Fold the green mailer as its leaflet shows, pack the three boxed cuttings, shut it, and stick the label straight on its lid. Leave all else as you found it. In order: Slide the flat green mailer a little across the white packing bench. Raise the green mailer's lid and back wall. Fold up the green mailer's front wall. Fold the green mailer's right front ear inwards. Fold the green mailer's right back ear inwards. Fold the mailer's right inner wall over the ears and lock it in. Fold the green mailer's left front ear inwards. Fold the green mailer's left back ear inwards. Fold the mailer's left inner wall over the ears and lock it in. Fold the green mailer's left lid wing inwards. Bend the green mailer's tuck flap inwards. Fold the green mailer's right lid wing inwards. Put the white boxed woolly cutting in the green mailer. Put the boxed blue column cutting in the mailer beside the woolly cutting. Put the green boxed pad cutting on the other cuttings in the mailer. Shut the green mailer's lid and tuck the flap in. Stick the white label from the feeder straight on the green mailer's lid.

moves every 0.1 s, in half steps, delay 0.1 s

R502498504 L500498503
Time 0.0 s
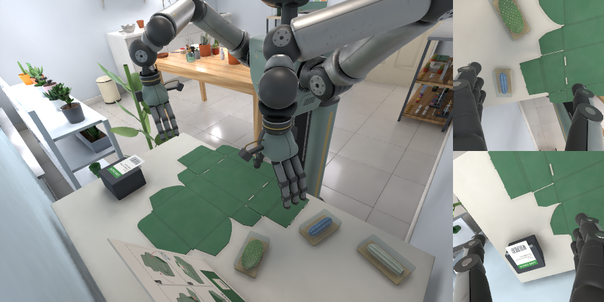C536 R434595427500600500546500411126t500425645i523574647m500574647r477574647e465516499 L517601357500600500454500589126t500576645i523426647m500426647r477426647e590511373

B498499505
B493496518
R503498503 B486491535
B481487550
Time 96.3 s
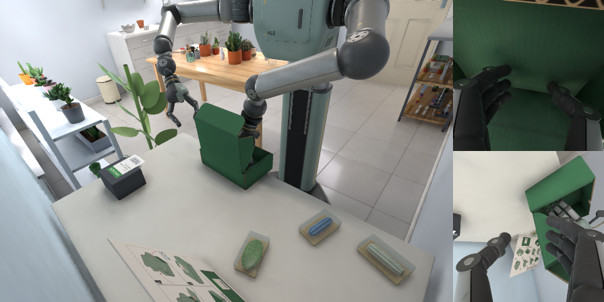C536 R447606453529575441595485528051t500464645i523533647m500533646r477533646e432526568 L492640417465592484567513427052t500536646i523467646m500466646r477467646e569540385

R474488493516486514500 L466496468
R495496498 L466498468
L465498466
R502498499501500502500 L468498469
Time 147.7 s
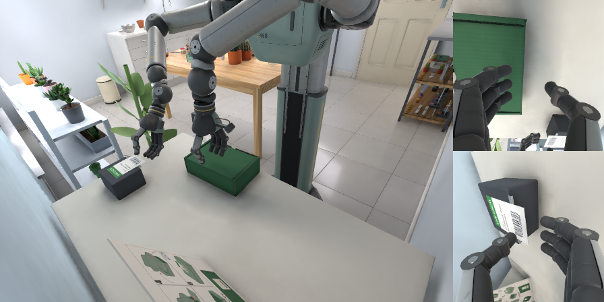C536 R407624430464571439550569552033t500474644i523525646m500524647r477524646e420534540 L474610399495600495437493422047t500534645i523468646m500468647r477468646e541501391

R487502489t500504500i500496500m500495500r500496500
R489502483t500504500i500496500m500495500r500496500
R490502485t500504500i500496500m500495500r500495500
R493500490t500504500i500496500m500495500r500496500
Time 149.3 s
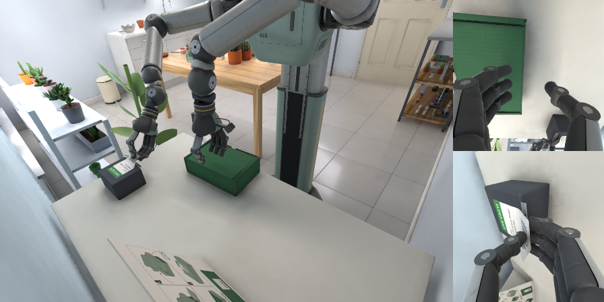C536 R402624426465571439550569552000t500489645i523506646m500506647r477504647e420534537 L474610399495600495437493422047t500534645i523468646m500468647r477468646e541501391

R501482497t500509496i500498498m500494497r500496498
R496466493t500510496i500497499m500493497r500496498e497480495
R493452490i500497499r500496498
R491442487m500492497r500497499
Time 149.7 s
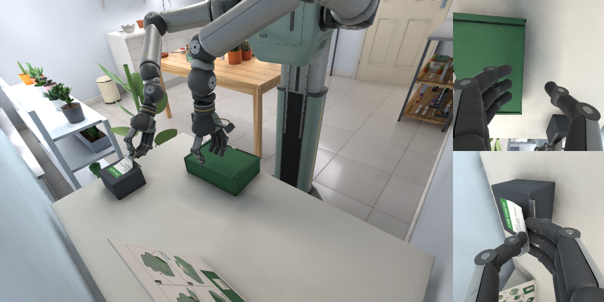C536 R401619425465571439550569552000t500491644i523504645m500505647r477502646e420532537 L474610399496600495437493422047t500534645i523468646m500468647r477468646e541501391

R491438487
R496438488m500491496r500499500
R529442496500498500500i500499500
R568448505
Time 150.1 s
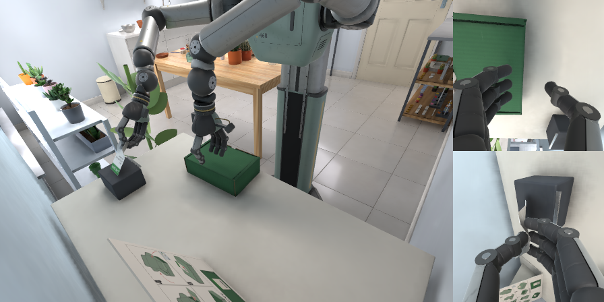C536 R400606422465571439550569552000t500492644i523503644m500505647r477501645e419527538 L474610399496600495437493422047t500534645i523468646m500468647r477468646e541501391

R594464512499498503500
R604478514499496503500e501490493
R605488516t500508496m500490496e500492482
R604494514500498500500e501494470
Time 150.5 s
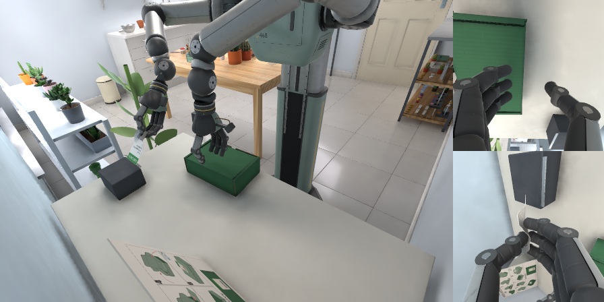C536 R420600425466570438548570553000t500492644i523502644m500505647r477501645e419524539 L474610399495600495437493422047t500534645i523468646m500468647r477468646e541501391

R606498513498498501500e500498460
R606498513498496501500e499498451
R607500512
R607504510500498500500
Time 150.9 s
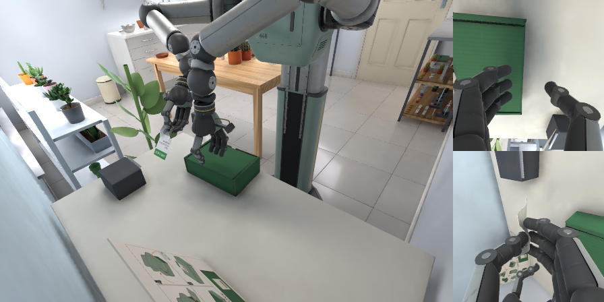C536 R443599428467569436546571553000t500492644i523502644m500505647r477501645e419523531 L474610399496600495437493422047t500534645i523468646m500468647r477468646e541501391

R606508509501498502500
R607512506501498502500
R598512502500498500500
R588514500500498500500e568490352
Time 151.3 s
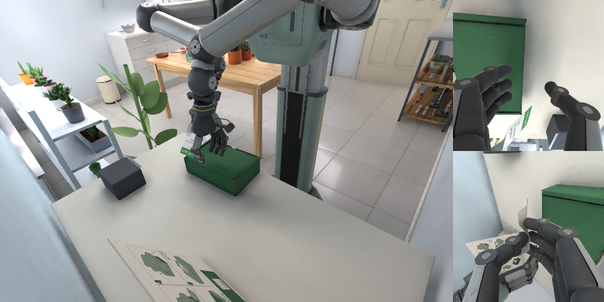C536 R465602429468569435545572554000t500492644i523502644m500505647r477501645e424522506 L474610399496600495437493422047t500534645i523468646m500468647r477468646e541501391

R577516496e585472359
R561518491e588462383
R541514492500500500500e565470426
R518508500500500500500
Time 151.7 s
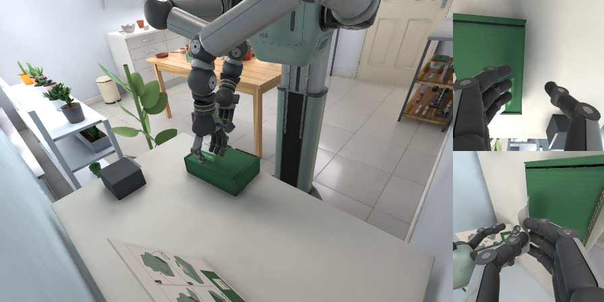C536 R480606428468569434544572554000t500492644i523502644m500505647r477501645e441517477 L474610399495600495437493422047t500534645i523468646m500468647r477468646e541501391

R504500503
hold
hold
hold
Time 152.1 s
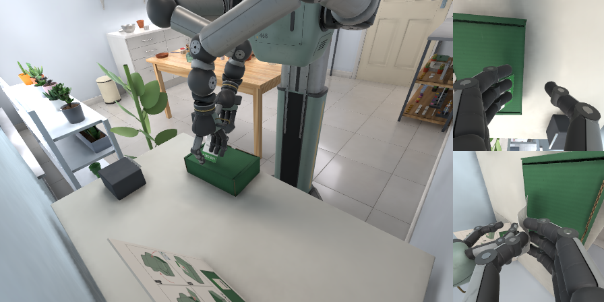C536 R481606428468568434544572554000t500492644i523502644m500505647r477501645e445515473 L474610399496600495437493422047t500534645i523468646m500468647r477468646e541501391

hold
R506498504
R505500506e506496495
hold
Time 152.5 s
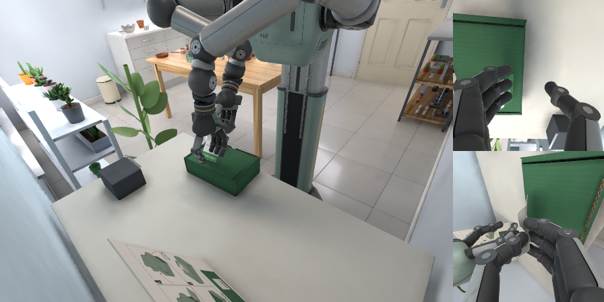C536 R481606428468569434544572554000t500492644i523502644m500505647r477501645e445515473 L474610399495600495437493422047t500534645i523468646m500468647r477468646e541501391

R504498503
hold
R501500502t500507497m500489495 L497500504
R498516496e492506506 L479506507
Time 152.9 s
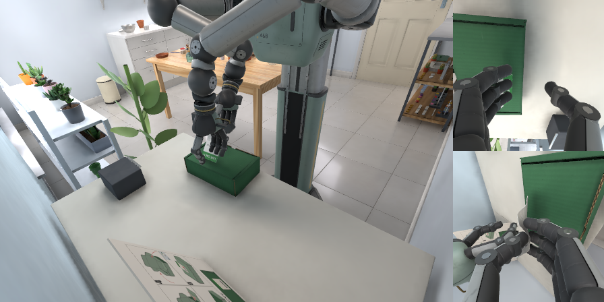C536 R481606428468569434544572554000t500492644i523502644m500505647r477501645e446514472 L474610399495600495437493422047t500534645i523468646m500468647r477468646e541501391

R495534491500498500500e490504507 L459512512
R498536496e491512505 L455522521
R503530505 L463528528
R511528512500500500500 L484534535
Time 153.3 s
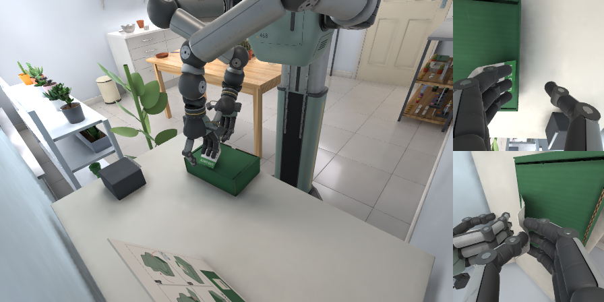C536 R480613426469568434543572554000t500492644i523502644m500505647r477501645e445516472 L466614402496600495437494422047t500534645i523468646m500468647r477468646e534504396

R516524514 L505534536
R514516511 L510520524
R506504504 L506506508
hold
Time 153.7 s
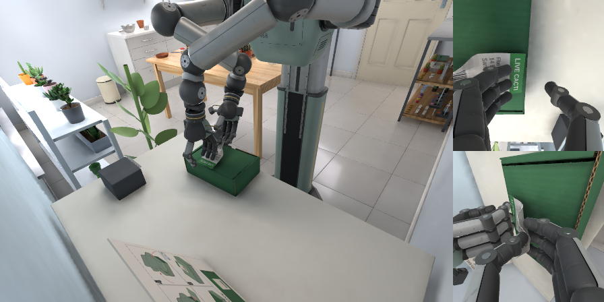C536 R482618428469568434543572554000t500492644i523502644m500505647r477501645e447522470 L465620407495600495437493422047t500534645i523468646m500468647r477468646e531509398

hold
hold
Rr500500501
R507498505500498500500
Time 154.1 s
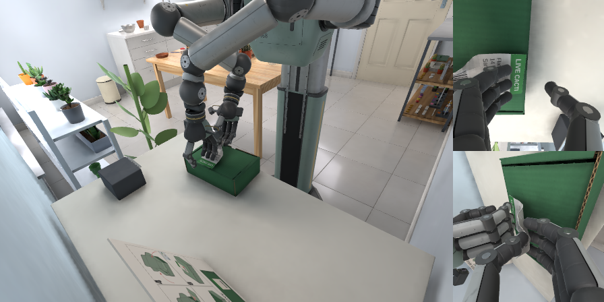C536 R482618428469568434543572554000t500492644i523502644m500505647r477501645e447522470 L465620407495600495437493422047t500534645i523468646m500468647r477468646e531509398

R510498511500496500500
R510498515500496500500 L504500503
R511498517500494500500m500488495r500499499 L505506506
R509498513 L505508506
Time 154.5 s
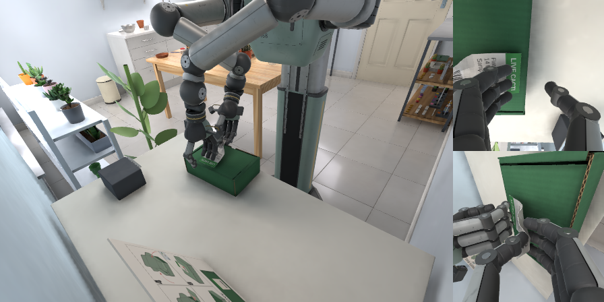C536 R483618430471569433542572555000t500492644i523502644m500505647r477501646e447522471 L465620407495600495437493422047t500534645i523468646m500468647r477468646e531509398

R506498508
hold
hold
hold
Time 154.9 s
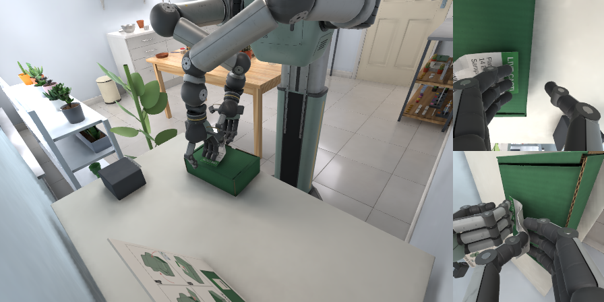C536 R483618431472569433541572556000t500491644i523502644m500505647r477501646e446522471 L466621408496600495437493422047t500534645i523468646m500468647r477468646e531510398

L506510499
L510522497
L508526498
L504524500
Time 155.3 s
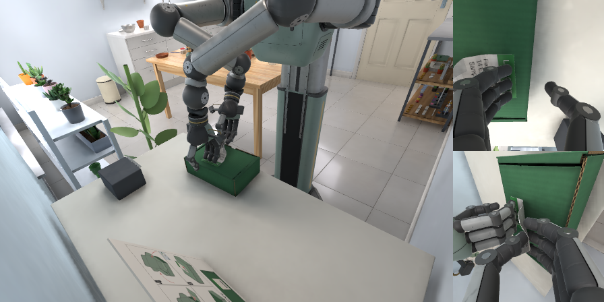C536 R483618431472569433541572556000t500491644i523502644m500505647r477501646e446522471 L467624408496600495437494422047t500534645i523468646m500468646r477468646e531512397

L503526501
Lr500499501
Li500498502m500498502
Lr500498502
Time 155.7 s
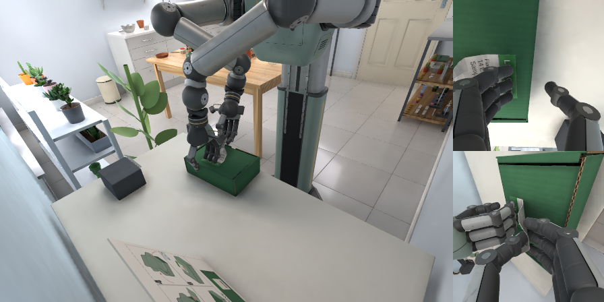C536 R484618431471568433541572556000t500491644i523502644m500505647r477501646e446522471 L467624408497600497437495422046t500534645i523469645m500469645r477469645e531512397

R502496504502500499500t500506498m500491496
R502498504512500492500t500502499m500497499r500499500e472468533 Li500497503m500497502r500498502
R502502504523500484500t500499500m500501500r500501500
R504504503529498478500i500501500 Lm500497502r500497502
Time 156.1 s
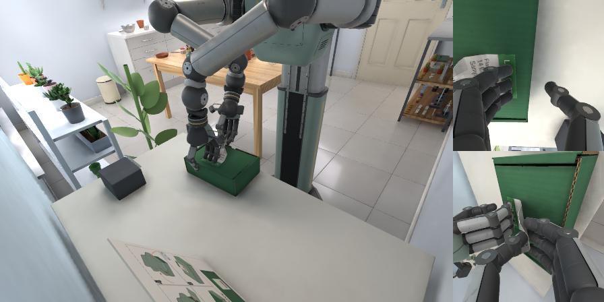C536 R484618431474573437544567560000t500491644i523502644m500505648r477502646e444520473 L467624408497600497437496422046t500534645i523469646m500469646r477469646e530513398

R504506503530498475500t500499500i500502500m500501500r500501500 Lm500497502
R505506502530500475500t500499500m500502500r500501500 Li500496502r500497502
R506504504529500478500t500497499i500504500m500504499r500503499e483480529 Li500496502m500496502
R507502505527498479500t500492500i500508501m500510499r500510500 L504526500
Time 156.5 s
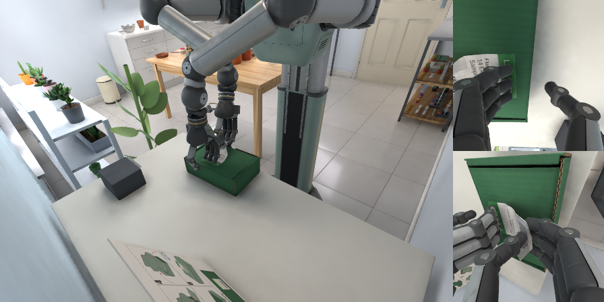C536 R484621432488589456553544572000t500489645i523504644m500506648r477504647e435514485 L467624408497600497437496422047t500534645i523469646m500469646r477468646e530513398

R509500509524498481500t500489500i500510502m500515499r500514500
R514496513518500486500t500489500i500508502m500515499
R517494520512500492500t500492500i500505501m500517500r500505500 Li500497502
R522492525t500499500m500518501 Li500498502
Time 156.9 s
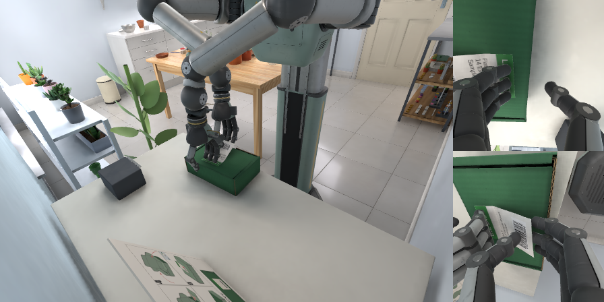C536 R485621433498595469557526578011t500479644i523513646m500508644r477516646e433512488 L467624408497600498437497422050t500534645i523466647m500466647r477465647e531512397

R523492527t500503500i500502500m500519502r500499500 Li500501502
R518494522t500505500m500519502 Lm500504501r500505501
Rm500508502 Li500505501m500505501r500505501
Rm500495501 Lm500505501r500505500
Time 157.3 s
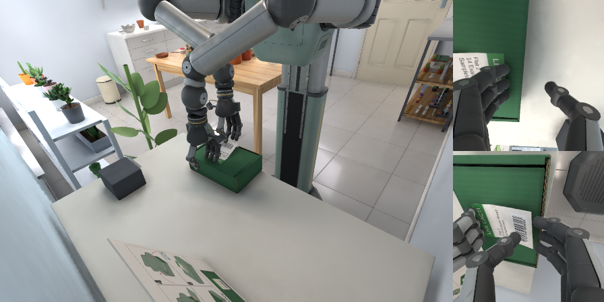C536 R489620438500595470557525578027t500480644i523516646m500525646r477516646e433512488 L467624409498600498437497422051t500534645i523464647m500464647r477464648e530513398

R498502496m500491500 Li500505501r500505500
Rm500492500 L501528493m500505500r500505500
Li500506500m500506500r500506499
R499500498
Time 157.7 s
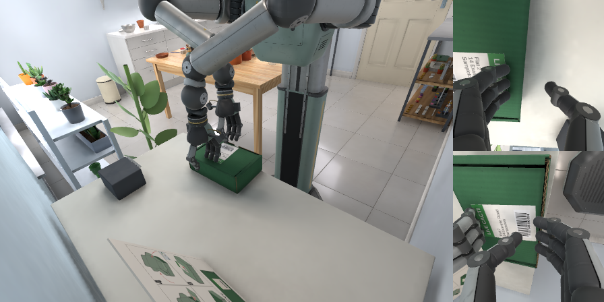C536 R489620438499596470557525578018t500482644i523516646m500517646r477516646e433512488 L467624409498600498437497422051t500534645i523465647m500465647r477465647e530513398

R495502496 Li500506500m500507500r500507499
Li500507500m500507500r500503500
Lm500508500r500499500
Li500508500r500497500
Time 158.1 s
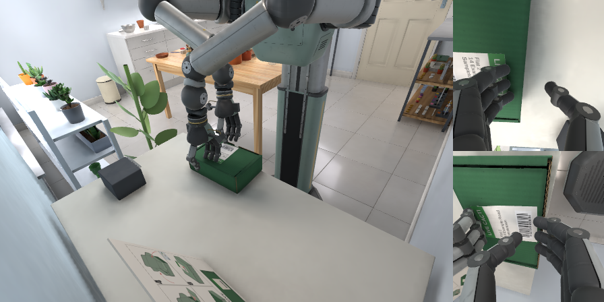C536 R488621437499596470557525578017t500482644i523516646m500516646r477516646e433512488 L467624409498600498437497422051t500534645i523465647m500465647r477471647e530513398

Lm500509500
R497500499 Li500509500r500497500
R480490513495504496500 Lm500510500
R456476532488510490500 Li500510500
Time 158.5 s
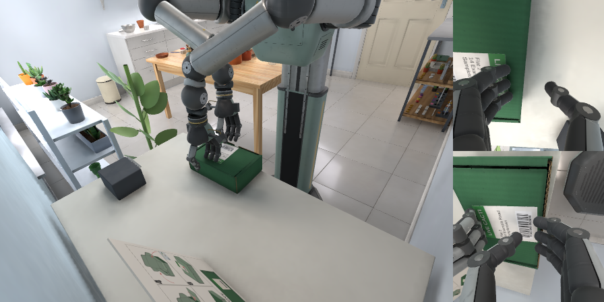C536 R488620437500595470558525578017t500482644i523516646m500516646r477516646e433512489 L467624409498600498437497422050t500534645i523466646m500465646r477469646e530513398

R440478531485512488500e445500625 Lm500510500
R429488514483512489500 Lm500511500
R427500490485512488500 Li500511500
R433512471486512489500 L499524489m500511500
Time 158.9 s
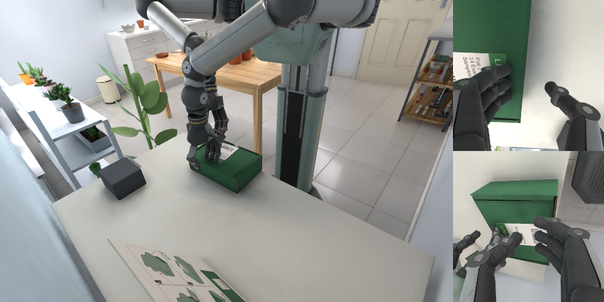C536 R474616442504591459566528569017t500482644i523516646m500516646r477516646e423513512 L467624409498600498437497422050t500534645i523466646m500466646r477468646e530513398

R456526475490508494500 L503516492m500512500
R485534488496504497500 L504506495i500511500
R501524497 L505492497i500505500
L507480501i500499500
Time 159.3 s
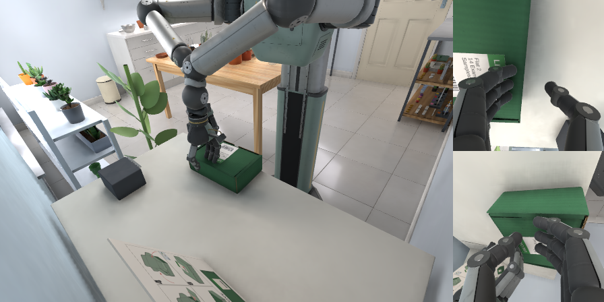C536 R466622438506588454571528564017t500482644i523514645m500516646r477516646e420520523 L467624409497600497437496422043t500534645i523475646m500473646r477468646e531512397

R503502501i500503502 L519476519496498505500i500494500m500498500
Ri500504503 L534486543i500493500m500492500r500501500e509482495
Ri500505503 L541500553500498500500m500492500e504492498
L542510550500496500500i500497500m500494500e503502496
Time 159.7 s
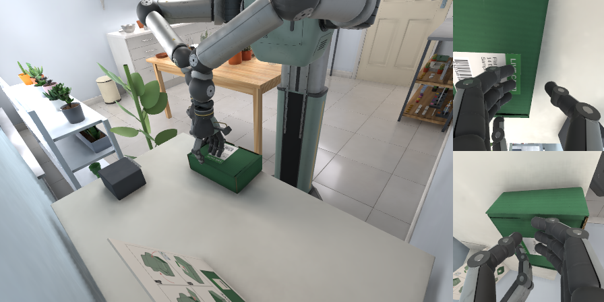C536 R466622438506588454571529564017t500482644i523513645m500516646r477516646e420520523 L472621415495600495438493422043t500534645i523470647m500472646r477468646e533509396

Ri500506503 L530510532
Ri500507503
L503500501
Ri500508503
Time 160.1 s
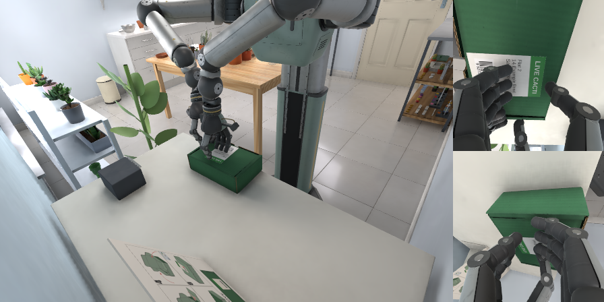C536 R466622438506588454571529564017t500482644i523513645m500516646r477516646e420520523 L477622420495600494440493421047t500534645i523469646m500468646r477468646e533509395

Ri500509503
Ri500509504
Ri500510504
L502502499
Ri500511504
hold
Ri500511504
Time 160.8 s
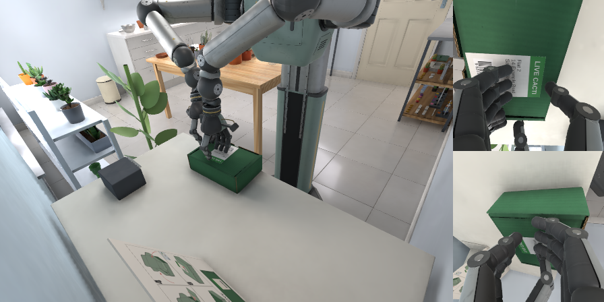C536 R466622438506588454571529564017t500482644i523514646m500516646r477516646e420520523 L476623420496600495440493421048t500534645i523468646m500468646r477468646e533509395

Ri500512504
L503500501
Ri500513504 L503504501
L503508501
Ri500514504 L502508499
hold
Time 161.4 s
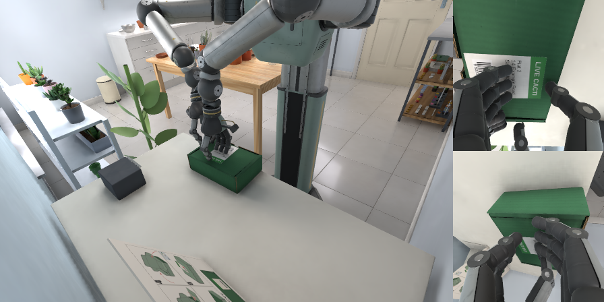C536 R466622438506588454571529564017t500482644i523514646m500516646r477516646e420520523 L476624420496600495440493421048t500534645i523468646m500468646r477468646e533510396

L499502498500502500500
Ri500514504 L496502497500506500500
Ri500515504 L494502496500506500500
L491502496500506500500
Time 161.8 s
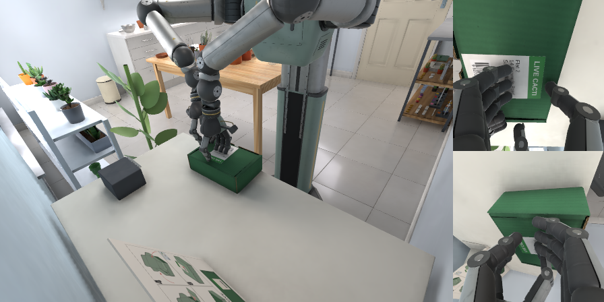C536 R466622438506588454571529564017t500482644i523514646m500516646r477516646e420520523 L476624420496600495437494422048t500534645i523468646m500468646r477468646e533510396

L494502496498506501500
Ri500515504 L496502497498504501500
Ri500516504
L499502498
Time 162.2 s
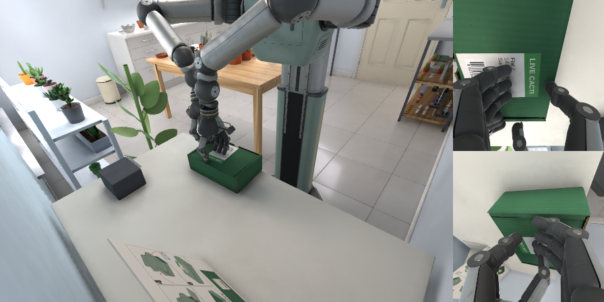C536 R465621438506588453571529564017t500482644i523515646m500516646r477516646e420520523 L474624419496600495435494425048t500534645i523468646m500468646r477467646e532510397

Lm500501501
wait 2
Ri500517504 L502504495
L506510481499494503500
L506514468499492503500
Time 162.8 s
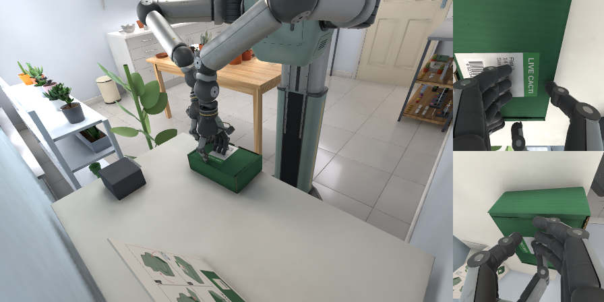C536 R465621438506588453571529564017t500482644i523515646m500516646r477516646e420520523 L474624419496600495435494424049t500534645i523468646m500466647r477468646e532510397

L499512458
Ri500517504 L490512454496498502500m500504500
L484510456m500506500
Ri500517505 L482510464m500514500
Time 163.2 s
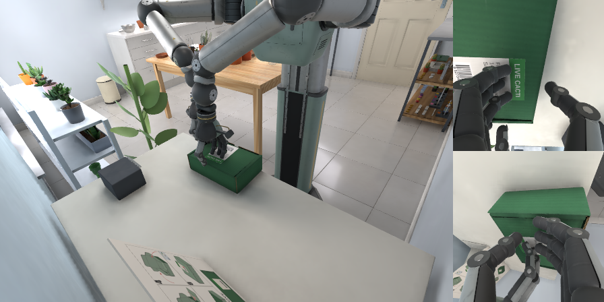C536 R465621438505588453571530564017t500482644i523515646m500516646r477516646e420520523 L472624412496600496438495422058t500534645i523467646m500457647r477468646e533511395

L478510489m500515500
Ri500518505 L484510508m500514500
L498510521i500502500m500513500
L511510530i500501501m500509500
